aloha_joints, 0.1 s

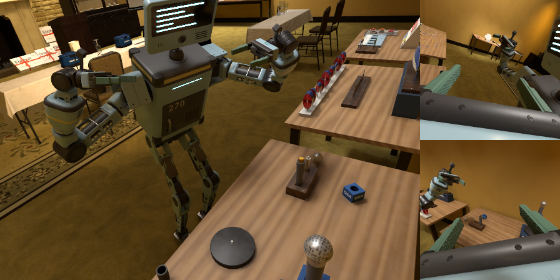R joints 39 66 51 128 -66 70 -14, 348 -353 1329, 73 68 -7, 67 -68 30, 110. L joints 97 28 -30 92 -52 72 -21, 476 63 1313, -18 -98 -7, -96 17 21, 110. Torso joints 428. Base. Camera 1199 -653 1600, -69 49 -53, 63 77 -11
[1.695, 0.482, -0.520, 1.613, -0.914, 1.249, -0.367, 1.00, 0.685, 1.152, 0.893, 2.238, -1.144, 1.216, -0.252, 1.00, 0.428, 0.000, 0.000, 0.000]

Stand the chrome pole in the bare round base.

[1.699, 0.477, -0.524, 1.605, -0.917, 1.250, -0.368, 1.00, 0.685, 1.151, 0.890, 2.231, -1.143, 1.217, -0.260, 1.00, 0.428, 0.009, -0.009, -0.004]
